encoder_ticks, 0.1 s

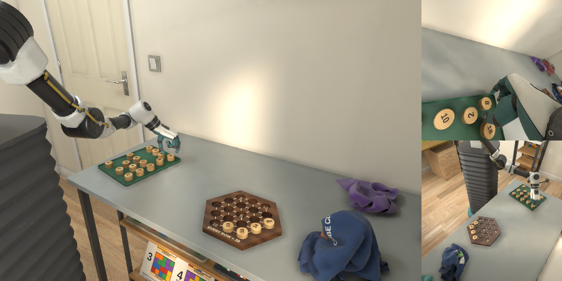R joints 33 0 45 -37 -68 80, 565 -323 827, 0 0 -100, 36 -93 0, 28, tips 15 17 124, 15 77 125, 6 43 74, -10 40 66, -22 39 60. Torso joints 448. Base. Camera -492 -715 1359, 90 18 -40, 19 -98 -1
2423,2046,2565,1624,1270,2961,28,15,17,124,15,77,125,6,43,74,-10,40,66,-22,39,60,448,0,0,2048

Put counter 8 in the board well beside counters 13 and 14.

2419,2047,2571,1625,1268,2959,28,15,17,124,15,77,125,6,43,74,-10,40,66,-22,39,60,448,0,0,2048
